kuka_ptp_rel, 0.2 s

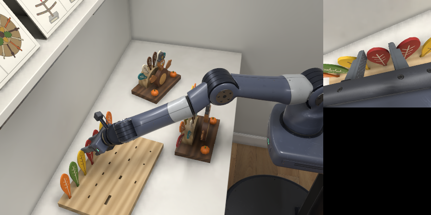R joints -25 84 24 -46 36 -118, 838 254 141, 76 -11 -64, -14 -99 0, 46. Torso joints 577. Base. Camera 383 1001 1096, 16 -72 -68, -98 -22 0

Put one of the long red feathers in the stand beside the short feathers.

PTP_REL {A1 0.03, A2 0.28, A3 0.20, A4 -0.47, A5 -0.36, A6 0.57}
